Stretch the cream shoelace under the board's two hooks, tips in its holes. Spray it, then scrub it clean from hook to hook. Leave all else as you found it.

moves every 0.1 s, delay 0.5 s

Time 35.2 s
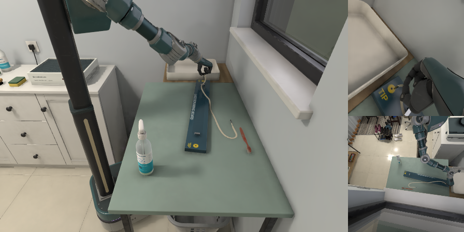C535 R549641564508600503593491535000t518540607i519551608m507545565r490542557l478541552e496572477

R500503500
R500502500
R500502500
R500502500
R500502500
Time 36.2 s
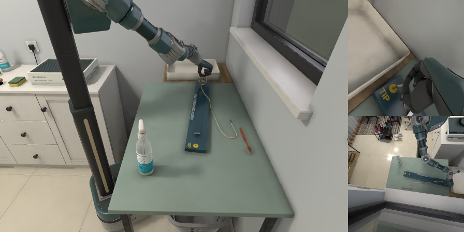C535 R550643564508600503593491535000t518540607i519551608m507545565r490542557l478541552e495573478

R498502500
R498502500
R498502501
R498503502
R498503503
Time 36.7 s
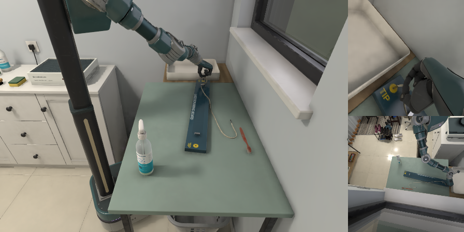C535 R550644564508600503593491535000t518540607i519551608m507545565r490542557l478541552e495573478

R498502504
R498502504
R498502503
R498503503
R499503502
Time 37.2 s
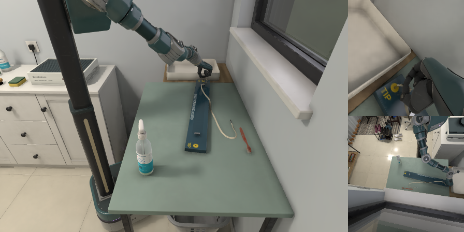C535 R549646565508600503593491535000t518540607i519551608m507545565r490542557l478541552e494573480

R498504501
R499505500
R498505500
R498505500
R498499500
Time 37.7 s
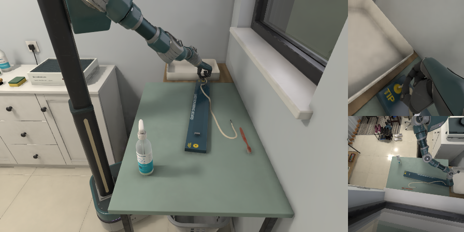C535 R549647566508600504593491535000t518540607i519551608m507545565r490542557l478541552e492573482

hold
hold
hold
hold
hold
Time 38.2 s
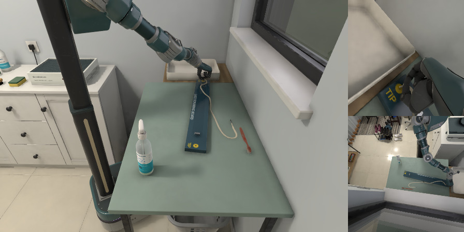C535 R549648566508600504593491535000t518540606i519552607m507545565r490542557l478541552e492573483

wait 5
R498497501
R498493501t500500499i500500499m500500502r500500502l501500502
R498489501t500493501i499508500m500499505r500499504l501498503
R498486501t500489501i498513500m500499508r500499507l500499504
R499480500r500499506
R500475497500500498500t500494501m500500505r500499505l500500502
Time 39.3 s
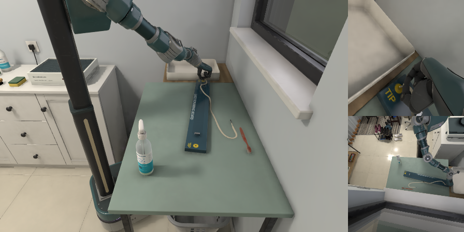C535 R549648566508600503593491535000t517540607i519552608m507545565r490542557l478541552e492573483

R505470489501500495500t501498499r500500502l500500502
R509470481502500491500r500500501
R512475478503500490500l500500502
R510483481503500491500e509499475
R505492489502500495500l501500501
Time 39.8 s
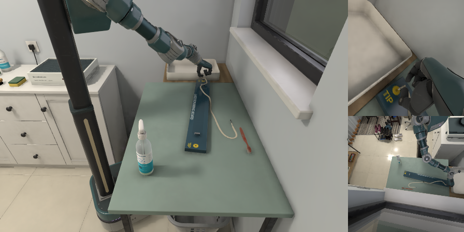C535 R549641566508600504593491535008t517530608i518563607m507544572r490541564l478540557e495572478

hold
hold
hold
R499499500
B496495503
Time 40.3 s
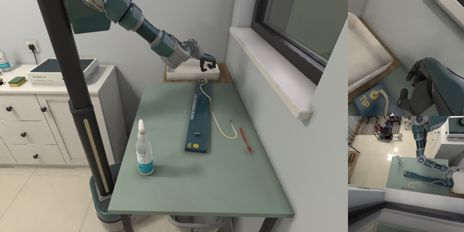C535 R555629557522597508591476534010t518529607i518564607m507544574r490540566l478539559e500573465

B488487508
B478477515
B470468520
B463460525
B459455528
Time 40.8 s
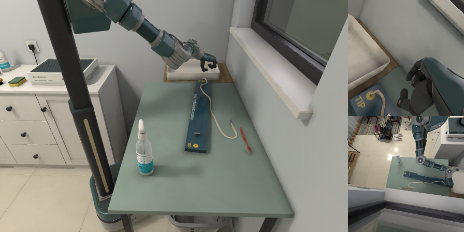C535 R555629557523597508591476534010t518529606i518564607m507544574r490540566l479540559e500573464

B456451531
B455450531
B456451531
B458454529
B463459527
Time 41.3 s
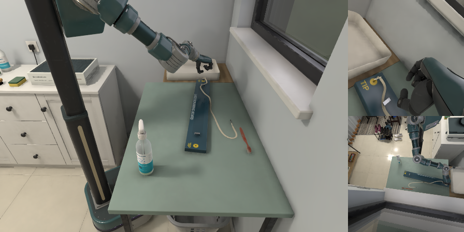C535 R544629547522597509588476540010t518529606i518564607m507544574r490540566l479540559e495573449

B468466523
B476474517
B484483511
B493492505
R499500501
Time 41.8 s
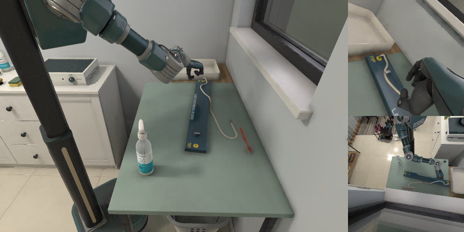C535 R529629529521597512584476549010t518529606i518564607m507544574r490540566l479540559e490573427

hold
hold
hold
hold
hold
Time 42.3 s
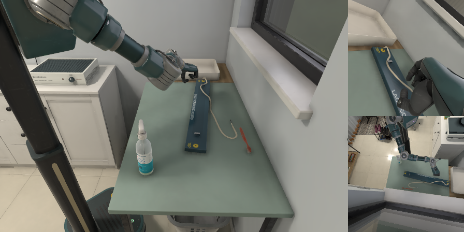C535 R523629521520597513581476553010t518529607i518564607m507544574r490540566l479540559e489572420

hold
hold
hold
hold
R504500491501502497500
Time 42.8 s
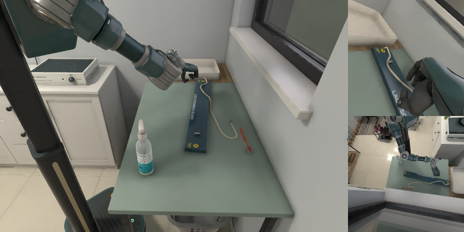C535 R523629522520597513581476553010t518529607i518564607m507544574r490540566l479540559e490573419

R511501480503505494500
R519504469505508490500
R524504462506510488500
R526505458506511486500e501507471
R527505457506511485500e501505473
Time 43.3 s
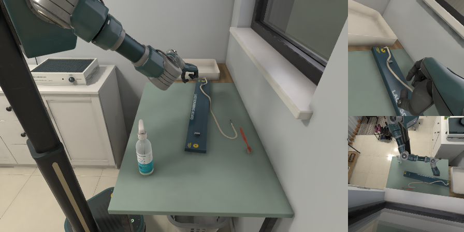C535 R523629522521597513581476553010t518529607i518564607m507544574r490540566l479540559e490573418

R528506457506511485500e499506475
R529506456506511488500e498506477
R529505457504511496500e502501478
R529505460501511505500e507495480
R527505465499510512500e511491483
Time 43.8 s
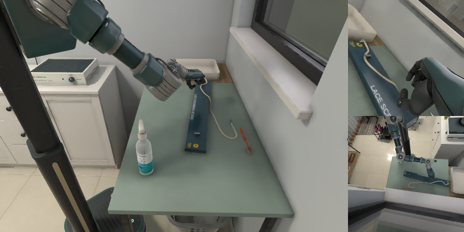C535 R537631502544588517581453535010t518529607i518564607m507544574r490540566l479540559e490577404

R525505468498509516500
R523504470497508517500
R523504470497508518500
R523504471497508518500
R524505470498508517500
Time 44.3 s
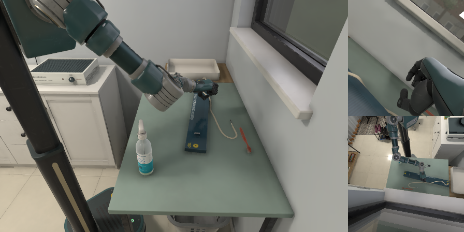C535 R551633482550585513584448518010t518529607i518564607m507544574r490540566l479540559e492577392

R523505471498508516500
R521504473498507515500e511486501
R516503479498505513500
R512501485499504509500
R505500492
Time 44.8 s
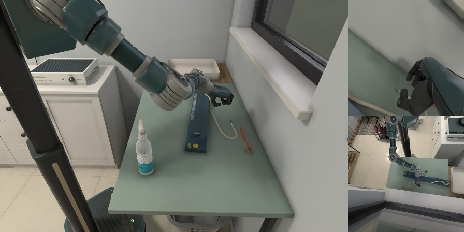C535 R562637466523597504597477506010t518529607i518564607m507544574r490540566l479540559e497571387

R500499497499501501500
R498500499499500500500
hold
R499502500
R499512500
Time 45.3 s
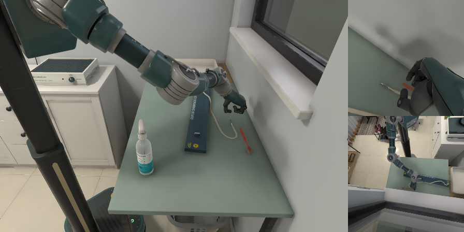C535 R571639455501600501600500496010t518529607i518564607m507544574r490540566l479540559e501566388

R500524499
R500532499
R500532499
R499528500
R499521500
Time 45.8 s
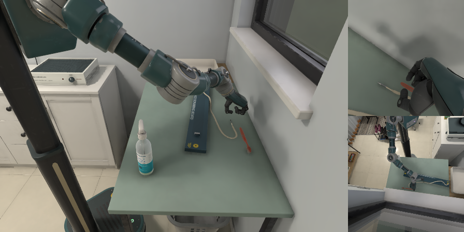C535 R571640454500600500600500496010t518529607i518564607m507544574r490540566l479540559e500567389

R498511500
hold
R499499499
hold
hold
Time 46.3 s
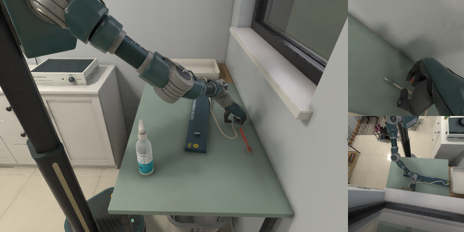C535 R572656454500600500600500496010t518529607i518564607m507544574r490540566l479540559e496571398

R498499500
R498501500
R498503500
R499503500
R498498500
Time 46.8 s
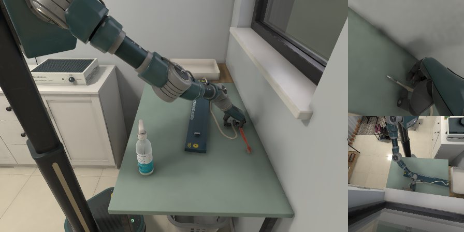C535 R572658454500600500600500496010t518529607i518564607m507544574r490540566l479540559e496572399

Rt499500500i500501501
hold
R498499500
hold
hold
Rt500505500i500495500
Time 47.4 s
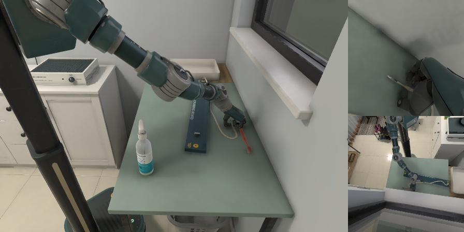C535 R572658454500600500600500496010t518529606i518564607m507544574r490540566l479540559e496572399

hold
hold
Ri500495500
hold
Rt500501500i500495500
Rt500502500i500495500
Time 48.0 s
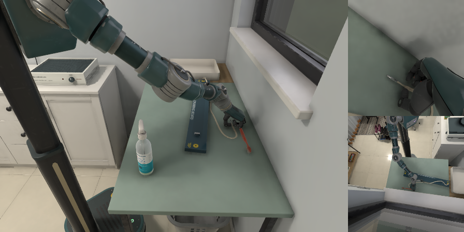C535 R572658454500600500600500496005t517533606i518561608m507544574r490540566l479540559e496572399

Rt500503500
Rt500503500i500496500
Rt500503500i500497500
R499500500t500504500
Rt500504500i500499500
